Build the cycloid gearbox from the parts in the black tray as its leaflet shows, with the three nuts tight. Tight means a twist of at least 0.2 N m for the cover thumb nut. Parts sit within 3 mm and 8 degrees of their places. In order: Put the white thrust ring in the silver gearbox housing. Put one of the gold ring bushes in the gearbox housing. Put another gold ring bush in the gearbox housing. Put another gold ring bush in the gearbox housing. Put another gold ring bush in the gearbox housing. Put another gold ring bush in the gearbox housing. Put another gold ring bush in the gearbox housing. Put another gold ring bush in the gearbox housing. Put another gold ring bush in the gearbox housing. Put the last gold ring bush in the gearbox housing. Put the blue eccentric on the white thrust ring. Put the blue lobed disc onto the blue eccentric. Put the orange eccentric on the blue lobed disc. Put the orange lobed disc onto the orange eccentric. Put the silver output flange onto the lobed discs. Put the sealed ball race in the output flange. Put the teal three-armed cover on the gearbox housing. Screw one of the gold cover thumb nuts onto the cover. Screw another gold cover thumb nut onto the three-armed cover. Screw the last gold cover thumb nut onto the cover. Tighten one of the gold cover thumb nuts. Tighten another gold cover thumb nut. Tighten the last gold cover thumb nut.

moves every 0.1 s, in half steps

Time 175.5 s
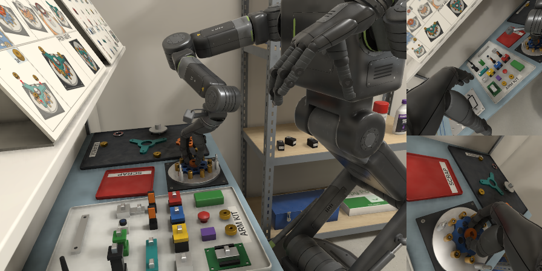C522 R489600450499600496432502573017t515532623i524565626m506565625r490541561l479540555e480528502 L542531369501600500600499496096t515512623i521394624m504394625r487393622l472396602e628507326

R503500500500510500500
R503500503500508500500
R501502504
R500502503500498500500
R500502503500492500500
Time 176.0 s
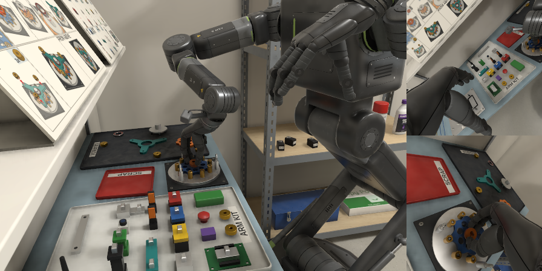C522 R489600450498600496435502576017t515533623i524565626m506565625r490541561l479540555e480529501 L542531369501600500600499497096t515512623i521394624m504394625r487393622l472396602e628507326

R500500503500490500500
hold
R500502500
hold
hold
hold
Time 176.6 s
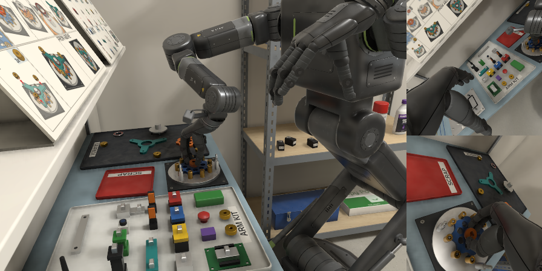C522 R489600450499600496432502573017t516533623i524565626m506565625r490541561l479540555e480529502 L542531369501600500600499496096t515512623i521394624m504394625r487393622l472396602e628507326

R500502503500498500500
R499500504500492500500
R497500503500492500500
R497502500500494500500
R499502499500500500500
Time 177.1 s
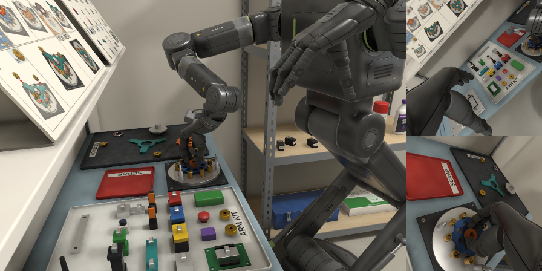C522 R488600450499600496429502570017t516532623i524564625m506564625r490541561l479540555e480528502 L542531369501600500600499496096t515512623i521394624m504394625r487393622l472396602e628507326

R500500497500504500500
R503500497500510500500
R504502499500512500500
R504502501499512499500
R504500504499508499500
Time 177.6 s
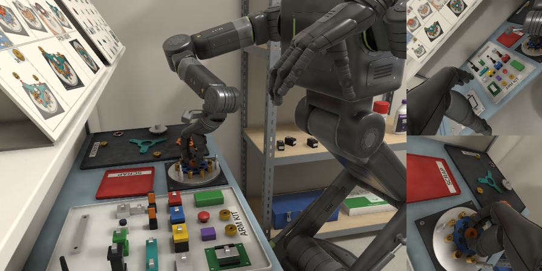C522 R489600450499600496435502576017t515533623i524565626m506566625r490541561l479540555e480529501 L542531369501600500600499496096t515512623i521394624m504394625r487393622l472396602e628507326

hold
R503502506
R500502506500496500500
R499502504500492500500
R499500501500492500500
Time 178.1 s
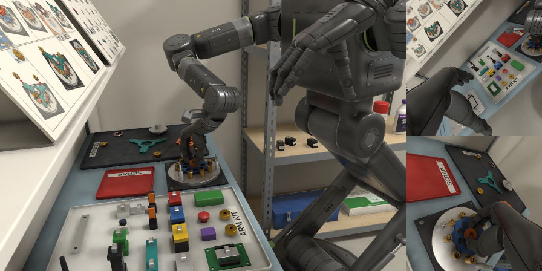C522 R489600450499600496433502574017t516533623i524564626m506564625r490541561l479540555e480529502 L542531369501600500600499496096t515512623i521394624m504394625r487393622l472396602e628507326

R500500500
hold
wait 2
R500500500496500496500
R499500501493500493500
R499500504491500492500
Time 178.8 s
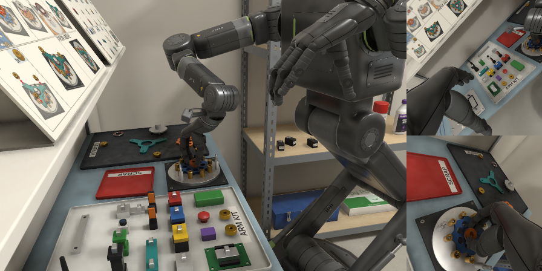C522 R489600450500600494432504573017t516533623i524565626m506565625r490541561l479540555e480529504 L542531369501600500600499496096t515512623i521394624m504394625r487393622l472396602e628507326

R499500504491500492500
hold
hold
R501500499503500503500
R501500499506500506500
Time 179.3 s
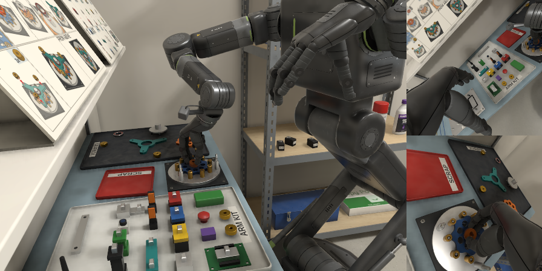C522 R488600450504599491433510573016t516533623i524564625m506564625r490541561l479540555e480529506 L542531369501600500600499496096t515512623i521394624m504394625r487393622l472396602e628507326

R501500499507500507500
R501500499506500506500
hold
hold
R500500500506500503500
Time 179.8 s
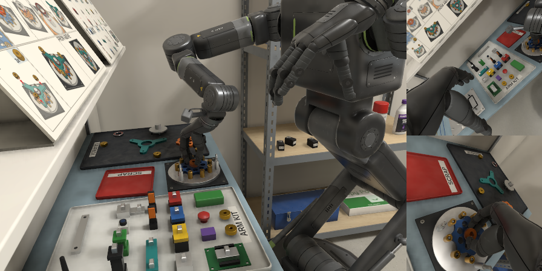C522 R489600450501600495432504574016t515533623i524565626m506565625r490541561l479540555e480529503 L542531369501600500600499496096t515512623i521394624m504394625r487393622l472396602e628507326

R499500499511500503500t500497501i500500499m500501500r500500501l500500501
Rt500493501i500504500m500504500r500500502l500500502
Rt500490501i500506500m500506500
Rt500490500r500500502l500500502
Rt500494500r500500502
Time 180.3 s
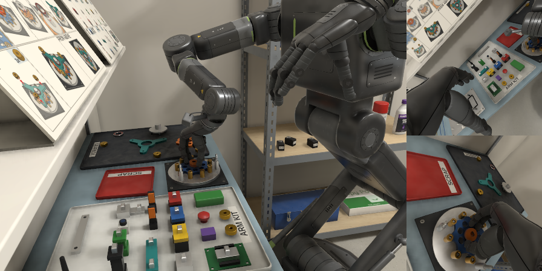C522 R488600450499600500432500574031t515524624i524570625m506570625r490541563l478540557e481530500 L542531369501600500600499496096t515512623i521394624m504394625r487393622l472396602e628507326

Rt500498500r500500502l501500502
R499494501500506500500r500500502e498490493
R499488501500514500500t500501500e496478487
R499484501500524500500e495472482
R500488503500532500500l500499500e501498490
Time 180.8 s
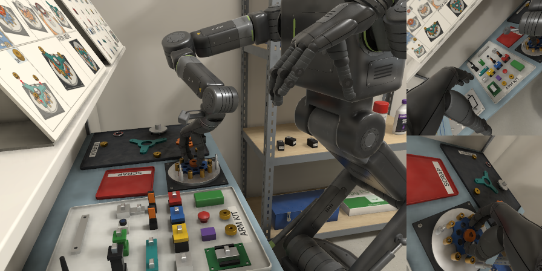C522 R488598450499600500439500579033t515523624i524571625m506571625r490540566l479540559e480526498 L542531369501600500600499496096t515512623i521394624m504394625r487393622l472396602e628508326

R497492503500532500500e507532504
R497496503501522499500e510542510
R497498503
R500498503500502500500
R501500501
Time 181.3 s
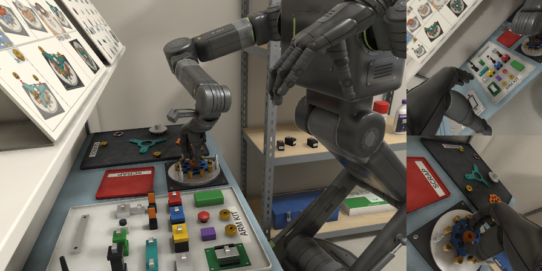C522 R488597450500600501453499588033t515523624i524571625m506571625r490540566l478539559e481532499 L542531369501600500600499496096t515512623i521394624m504394625r487393622l472396602e628507326

hold
hold
Rt500502500i500497500m500498500
R499498501499502499500t500507500i500492500m500492500
Rt500511500i500488500m500489500
Rt500510500i500489500m500489500
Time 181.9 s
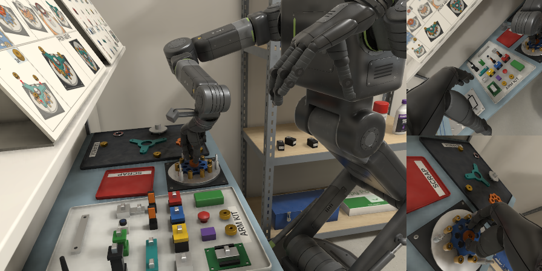C522 R488597450500600500453500589019t515529624i524563626m506564625r490540566l478539559e481532500 L542531369501600500600499496096t515512623i521394624m504394625r487393622l472396602e628507326

Ri500494500m500495500
Rm500501500
Rm500499499
Rt500502499i499497499m500496499r500500499l500501499
Rr500500497l501501498
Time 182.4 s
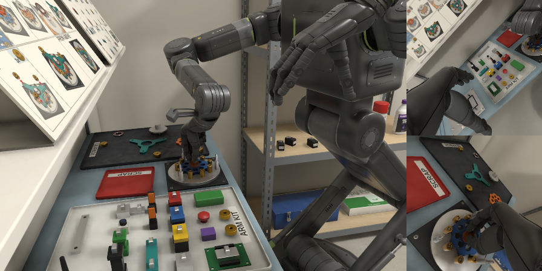C522 R488597450500600500453500589007t516536624i524555625m506560626r490540565l478539559e481532500 L542531369501600500600499496096t515512623i521394624m504394625r487393622l472396602e628507326

Rl501500497
R500500500500494500500r500500497l500500498
R503502500500486500500l500501498e494478492
R504504499500486500500r500501498e493470487
R503506500500492500500e494476489
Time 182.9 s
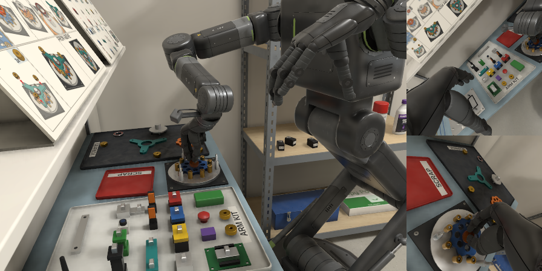C522 R488598450500600501447499585006t516537623i523555625m506560626r490541561l479540555e480528499 L542531369501600500600499496096t515512623i521394624m504394625r487393622l472396602e628507326

R503510500e497484492
R503512500e498488490
R501510499e500492492
R501510499
R501506499
